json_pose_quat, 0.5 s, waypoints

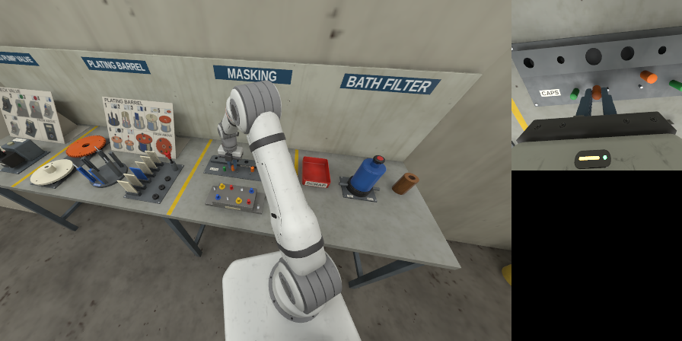R 625 138 45, 0 0 -100, -36 -93 0, 17. Camera 2 135 694, 65 -13 -75, -19 -98 0
{"arm": {"position": [0.625, 0.138, 0.045], "rotation": [0.000, -0.983, 0.185, 0.002], "gripper": 0.017}}

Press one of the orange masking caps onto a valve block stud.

{"arm": {"position": [0.508, 0.118, 0.102], "rotation": [0.000, -0.983, 0.186, 0.003], "gripper": 0.000}}
